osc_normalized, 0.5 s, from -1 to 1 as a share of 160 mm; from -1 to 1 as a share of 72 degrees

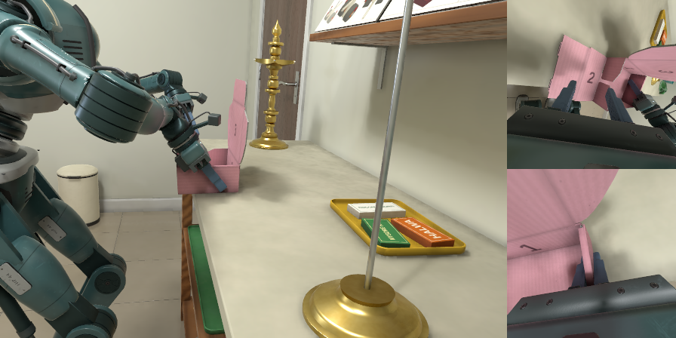R 453 -144 822, 63 0 -78, 0 -100 0, 9. L 405 151 878, 33 -57 -75, 7 -78 62, 55. Base. Camera 338 -1023 1096, 21 94 -25, 98 -20 6

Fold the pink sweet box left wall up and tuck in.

[0.000, 0.000, 0.000, 0.000, 0.000, 0.000, 1.00, -0.244, 0.563, -0.314, -0.064, 0.147, 0.016, 0.00, 0.000, 0.000, 0.000]
